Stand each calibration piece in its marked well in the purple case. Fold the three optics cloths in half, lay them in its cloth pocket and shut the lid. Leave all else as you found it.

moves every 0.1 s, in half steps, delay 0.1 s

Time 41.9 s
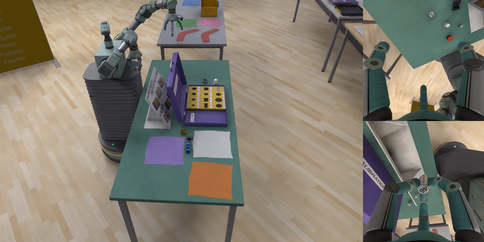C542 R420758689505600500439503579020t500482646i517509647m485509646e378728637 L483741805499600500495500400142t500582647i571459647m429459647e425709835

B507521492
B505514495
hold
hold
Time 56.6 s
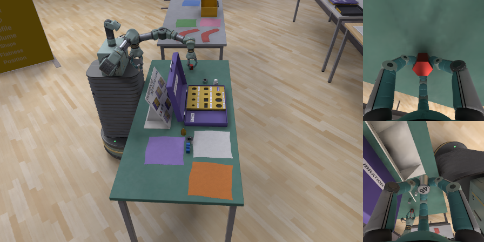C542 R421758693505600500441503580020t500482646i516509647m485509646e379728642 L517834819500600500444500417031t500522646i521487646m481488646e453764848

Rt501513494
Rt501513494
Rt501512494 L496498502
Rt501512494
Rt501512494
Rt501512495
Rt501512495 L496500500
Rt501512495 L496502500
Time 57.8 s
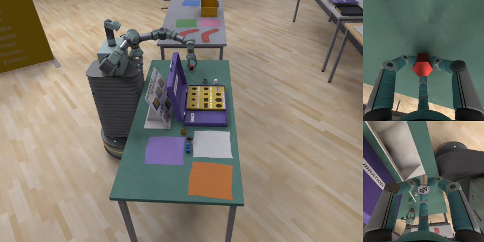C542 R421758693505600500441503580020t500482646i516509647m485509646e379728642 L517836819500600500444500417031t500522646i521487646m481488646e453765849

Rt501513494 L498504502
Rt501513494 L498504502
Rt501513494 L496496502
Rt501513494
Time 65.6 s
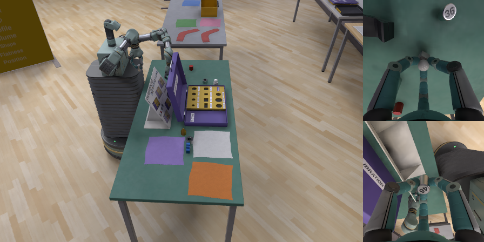C542 R421758693505600500441503580020t500482646i516509647m485509646e379728642 L472833759500600500404500471019t500518647i515491647m485491648e455757826

Rt501513494 Lt500488494i483510490m518510489
Rt501513494 Li485509491
Rt501513494
Rt501513494
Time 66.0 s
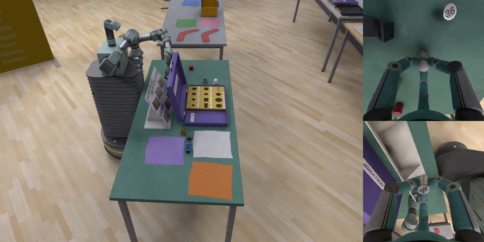C542 R421758693505600500441503580020t500483646i516510647m485509646e379728642 L472833759500600500404500471018t500517646i514492646m484492647e455757826

Rt501513494 Li486509492
Rt501513494
Rt501513494
Rt501513494
Rt501513494 L498492502
Rt501513494 L496478504m519510488
Rt501513494 L498460506
Rt501513494 L499444518498496500500
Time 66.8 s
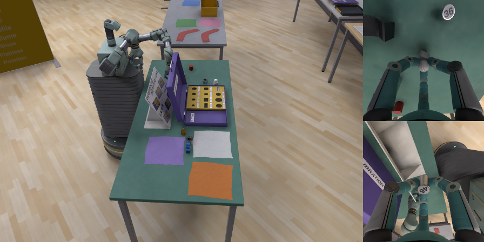C542 R421758693505600500441503580020t500483646i516510647m485509646e379728642 L472830760500600500404500471018t500517646i514492646m484492647e455755826

Rt501513494 L504442534498492500500
Rt501513494 L510456559500482500500
Rt501513494 L514476579500476500500
Rt501513494 L517490593500470500500
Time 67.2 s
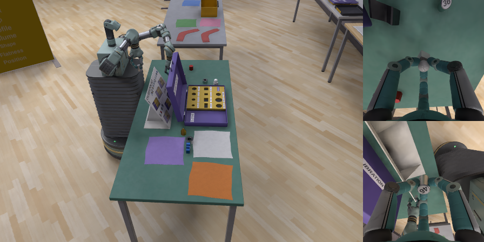C542 R421758693505600500441503580020t500483646i516510647m485509646e379728642 L474822769500600500408500462018t500517646i514492646m485492647e453750835

Rt501513494 L519494597500470500500
Rt501513494 L521494597500470500500
Rt501513494 L527494590500470500500
Rt501513494 L540496575500470500500
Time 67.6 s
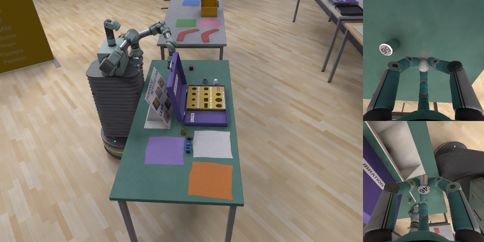C542 R421758693505600500441503580020t500483646i516510647m485509646e379728642 L478821786500600499417500445018t500517646i514492646m485492647e450750850

Rt501512494 L556496558500470500500
Rt501512494 L573498539500470500500i487508493
Rt501513494 L586500524502470500500
Rt501513494 L591502515502472500500
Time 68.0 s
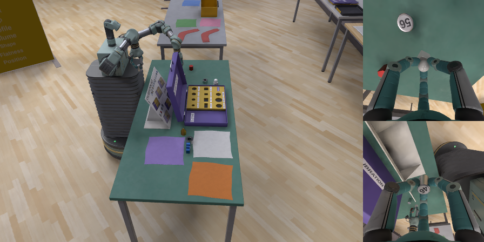C542 R421758693505600500441503580020t500483646i516510647m485509646e379728642 L491821794500600500429499430018t500517646i514492646m485492647e450751851

Rt501512494 L593504513500472500500
Rt501512494 L589510512500474498500
Rt501512494 L583518510500478498500m520511487
Rt501512494 L565530505
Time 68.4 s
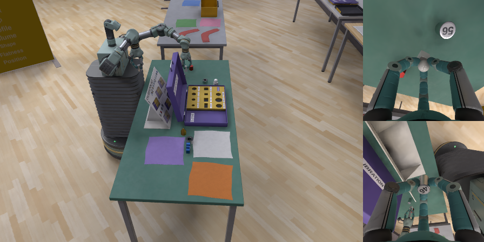C542 R421758693505600500441503580020t500482646i516510647m485509646e379728642 L508824796499600500442499419018t500517646i514492646m485492647e454756840

Rt501512494 L548534503
Rt501512494 L532532502
Rt501512494 L520524501
Rt501512494m514493493 L508512501
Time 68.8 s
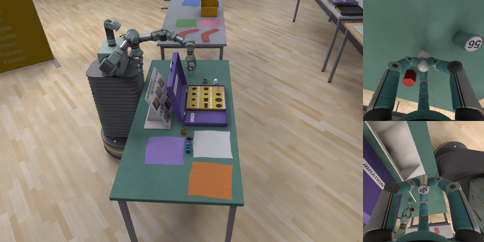C542 R421758693505600500441503580020t500482646i516510647m485509646e379728642 L516830796499600500443499417018t500517646i514492646m485492647e456762832

Rt501512494
Rt501512494 L498498502
Rt501512494
Rt501512494
Rt501512495
Rt501512495 L496500502
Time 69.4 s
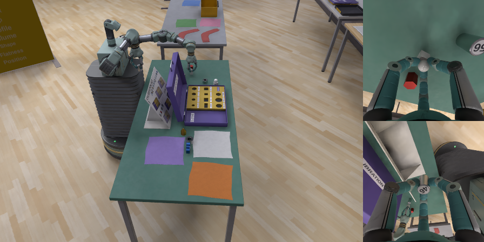C542 R421758693505600500441503580020t500482646i516510647m485509646e379728642 L517831796500600500443500418018t500517646i514492646m485492647e456763832

Rt501512494 L496502502
Rt501513494 L496504502
Rt501513494 L498504502
Rt501513494 L498506502
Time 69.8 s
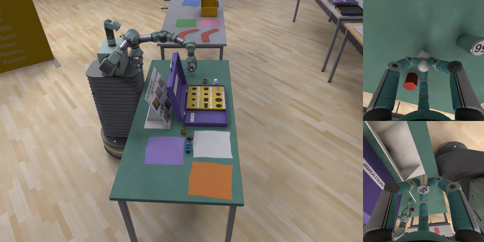C542 R421758693505600500441503580020t500482646i516509647m485509646e379728642 L517832796500600500443500418018t500517646i514492646m485492647e456764831

Rt501513494 L496506502t499489495i488508494m521511486
Rt501513494 L496506502
Rt501513494 L496504502
Rt501513494 L496496502
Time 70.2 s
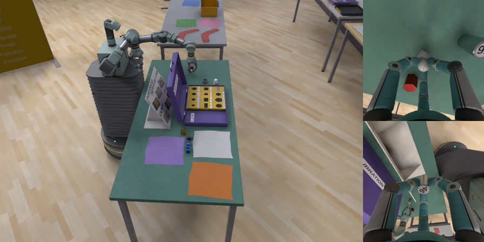C542 R421758693505600500441503580020t500482646i516509647m485509646e379728642 L517833796500600500443500418018t500517646i514492646m485492647e456764831

Rt501513494
Rt501513494
Rt501513494
Rt501513494 Lt499488495i487506494m520512487
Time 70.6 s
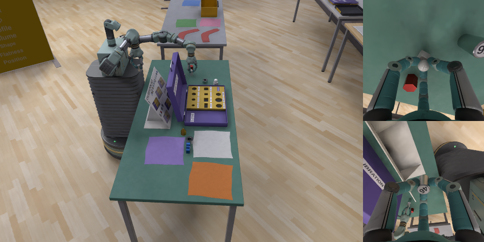C542 R421758693505600500441503580020t500482646i516509647m485509646e379728642 L517833796500600500443500418018t500517646i515492646m485492647e456764831

Rt501513494
Rt501513494 Lt499494497i493503497m510506494
Rt501513494 Lt500500499i500501500m501500500
Rt501513494 L496498502t500502500i502500500m499499500
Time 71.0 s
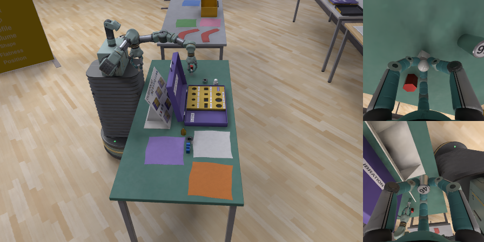C542 R421758693505600500441503580020t500482646i516509647m485509646e379728642 L517833796500600500443500418018t500517646i514492646m485492647e456764831

Rt501513494 Lt500503500i503499500m498498500
Rt501513494 Lt500504500i503499500m496498500
Rt501513494 Lt500508500i507496500m492495500
Rt501513494 Lt500509501i508495500m492495500
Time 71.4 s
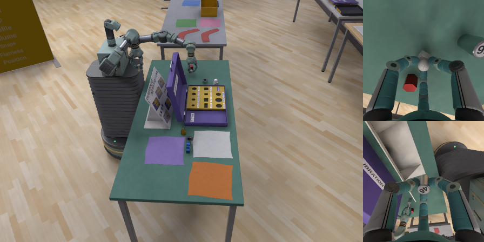C542 R421758693505600500441503580020t500482646i516509647m485509646e379728642 L517833796500600500443500418026t500522646i518490647m482490647e456764831

Rt501513494 Lt500506500
Rt501513494
Rt501513494 Lm499499499
Rt501513494
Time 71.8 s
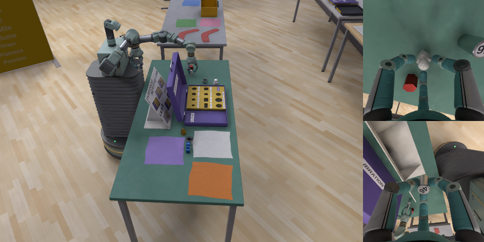C542 R421758693505600500441503580020t500482646i516509647m485509646e379728642 L517833796500600500443500418042t500529646i525486647m475485646e456764831

Rt501512494
Rt501512494
Rt501513494
Rt501513494
Rt501512494
Rt501512494 L496486502t500505500i504497500m496498500
Rt501512494 L496468502500498500500
Rt501512495 L496446502m496498500
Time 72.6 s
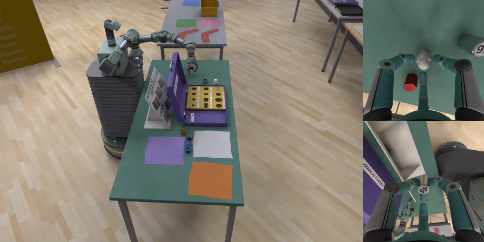C542 R421758693505600500441503580020t500482646i516509647m485509646e379728642 L517831796500600500444500417049t500533646i528484647m473484646e456763831

Rt501512495 L494428502
Rt501512495 L492430501498490498500
Rt501513494 L486448497496474498500
Rt501513494 L482472495496462500500
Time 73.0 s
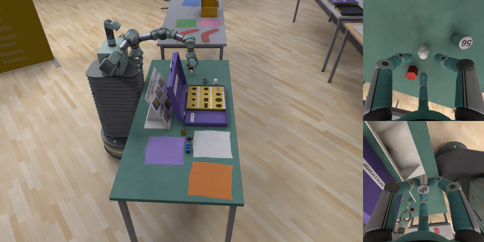C542 R421758693505600500441503580020t500482646i516509647m485509646e379728642 L516819796501600499450499414052t500534646i529483647m471483646e454756833

Rt501513494 L480488495496458500500
Rt501513494 L479494493494458500500
Rt501513494 L477494494494458500500
Rt501513494 L478494496494456500500
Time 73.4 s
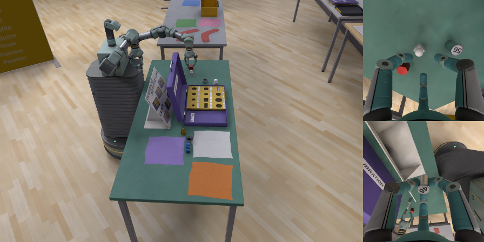C542 R421758693505600500441503580020t500482646i516509647m485509646e379728642 L513818794501600496475497403052t500534646i529483647m471483646e454754837

Rt501513494 L477494494494456500500
Rt501513494 L479494493494456500500
Rt501513494 L479494493494458500500
Rt501513494 L480496495494458498500
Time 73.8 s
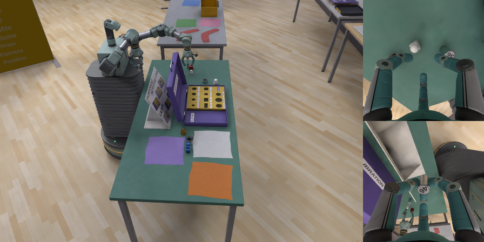C542 R421758693505600500441503580020t500482646i516509647m485509646e379728642 L509817792502600493503493400052t500534646i529483647m471483646e453754841

Rt501513494 L478496496494458498500
Rt501513494 L477496494494458500500
Rt501513494 L479494493494456500500
Rt501513494 L479494493494456500500
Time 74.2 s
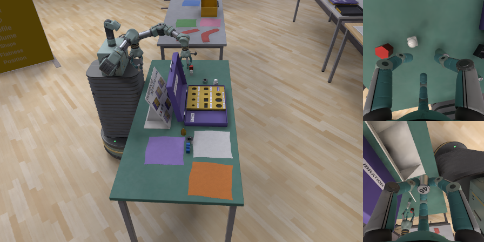C542 R421758693505600500441503580020t500482646i516509647m485509646e379728642 L506817791505599491529490405052t500534646i529483647m471483646e452754846

Rt501513494 L479494493496456500500
Rt501513494 L477496494496458500500
Rt501513494 L477496494494458500500
Rt501513494 L479496493494458498500
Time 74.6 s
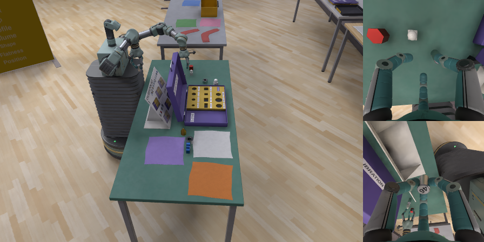C542 R421758693505600500441503580020t500482646i516509647m485509646e379728642 L502816789508599490554487417052t500534646i529483647m471483646e451754849

Rt501513494 L479494493494456500500
Rt501513494 L479494493494456500500
Rt501513494 L479494493494456500500
Rt501513494 L477496494494458500500
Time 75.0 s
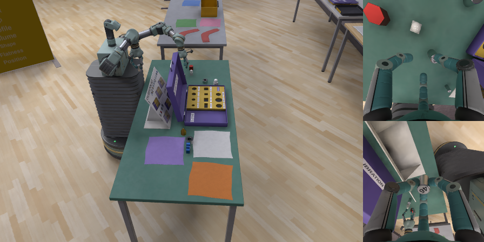C542 R421758693505600500441503580020t500482646i516509647m485509646e379728642 L499816788511599489575484436052t500534646i529483647m471483646e451754852

Rt501513494 L477496494494458500500
Rt501513494 L479496493494458500500
Rt501513494 L479494493496456498500
Rt501513494 L479494493496456498500
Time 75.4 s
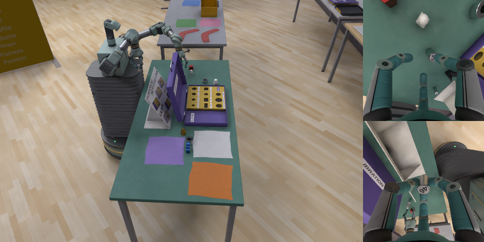C542 R421758693505600500441503580020t500482646i516509647m485509646e379728642 L496815786514598489590482460052t500534646i529483647m471483646e450754853

Rt501513494 L477494494494458500500
Rt501513494 L477496492494458500500
Rt501513494 L477496488494458500500
Rt501513494 L474498474492458501500
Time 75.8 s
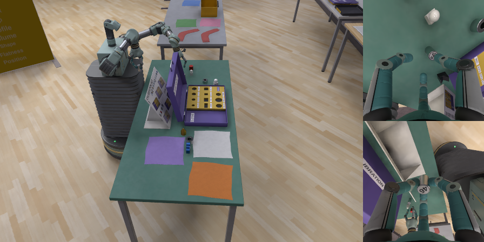C542 R421758693505600500441503580020t500482646i516509647m485509646e379728642 L492815784518598490597481486052t500534646i529483647m471483646e450754853

Rt501513494 L467502458490458501500
Rt501513494 L460506443488458499500
Rt501513494 L457506435488458499500
Rt501513494 L457506431486458499500
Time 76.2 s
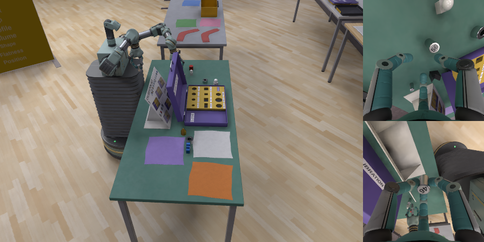C542 R421758693505600500441503580020t500482646i516509647m485509646e379728642 L486816774521597489597481514052t500534646i529483647m470483646e452756848

Rt501513494 L457506431486458499500
Rt501513494 L457506431486458499500
Rt501513494 L457506433486460499500
Rt501513494 L465512430488464499500
